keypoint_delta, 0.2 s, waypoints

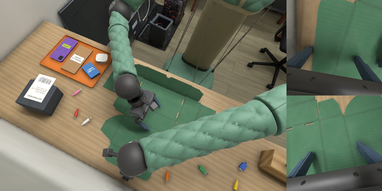R 76 659 205, 50 83 -23, -42 0 -91, 110. L 3 662 34, 2 100 4, 42 -5 90, 109. Base. Camera 677, 5 91 42, 100 -6 0

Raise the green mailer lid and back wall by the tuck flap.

R502512501498503502498502501 L504502510498500496502500504 B500500500
